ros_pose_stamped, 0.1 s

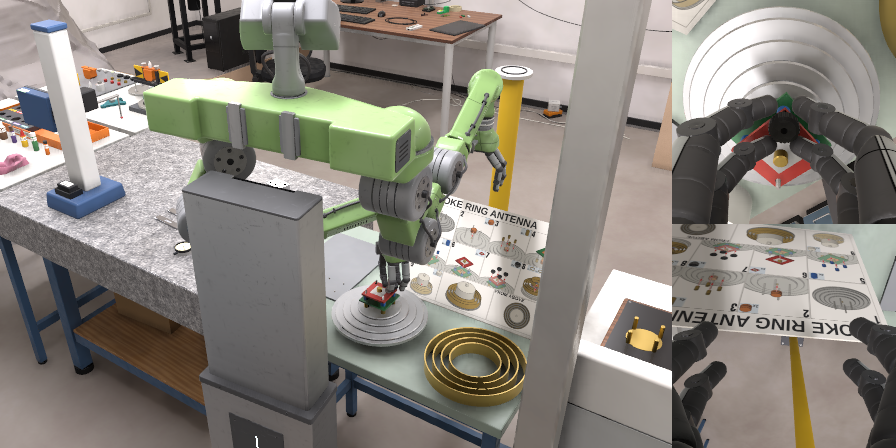R 590 -214 345, 0 0 -100, 0 100 0, 100, tips 18 -58 146, 18 58 147, -18 58 147, -18 -58 147. L 345 -89 125, 0 0 -100, -75 -66 0, 10, tips 19 13 147, 18 -13 146, -18 -13 147, -18 13 147. Base. Camera -971 -641 1139, 76 41 -50, 47 -88 -2
right_pose: {position: {x: 0.5898, y: -0.2143, z: 0.3446}, orientation: {x: 0.000, y: -1.000, z: 0.000, w: 0.001}}
right_gripper: {position: 0.1000}
right_thumb: {thumb_x: 0.0184, thumb_y: -0.0581, thumb_z: 0.1464}
right_index: {index_x: 0.0184, index_y: 0.0579, index_z: 0.1469}
right_middle: {middle_x: -0.0184, middle_y: 0.0579, middle_z: 0.1469}
right_ring: {ring_x: -0.0184, ring_y: -0.0579, ring_z: 0.1469}
left_pose: {position: {x: 0.3446, y: -0.0895, z: 0.1247}, orientation: {x: -0.912, y: 0.410, z: 0.003, w: 0.000}}
left_gripper: {position: 0.0103}
left_thumb: {thumb_x: 0.0185, thumb_y: 0.0133, thumb_z: 0.1469}
left_index: {index_x: 0.0184, index_y: -0.0130, index_z: 0.1465}
left_middle: {middle_x: -0.0184, middle_y: -0.0133, middle_z: 0.1466}
left_ring: {ring_x: -0.0184, ring_y: 0.0130, ring_z: 0.1466}
base: {forward: 0.0000, left: 0.0000, turn_left: 0.000}

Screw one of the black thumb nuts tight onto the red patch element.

right_pose: {position: {x: 0.5897, y: -0.2146, z: 0.3443}, orientation: {x: 0.000, y: -1.000, z: 0.001, w: 0.000}}
right_gripper: {position: 0.1004}
right_thumb: {thumb_x: 0.0184, thumb_y: -0.0583, thumb_z: 0.1471}
right_index: {index_x: 0.0184, index_y: 0.0582, index_z: 0.1469}
right_middle: {middle_x: -0.0184, middle_y: 0.0582, middle_z: 0.1469}
right_ring: {ring_x: -0.0184, ring_y: -0.0575, ring_z: 0.1469}
left_pose: {position: {x: 0.3449, y: -0.0894, z: 0.1251}, orientation: {x: -0.986, y: 0.164, z: 0.003, w: 0.000}}
left_gripper: {position: 0.0108}
left_thumb: {thumb_x: 0.0185, thumb_y: 0.0129, thumb_z: 0.1470}
left_index: {index_x: 0.0184, index_y: -0.0133, index_z: 0.1466}
left_middle: {middle_x: -0.0184, middle_y: -0.0133, middle_z: 0.1465}
left_ring: {ring_x: -0.0184, ring_y: 0.0129, ring_z: 0.1471}
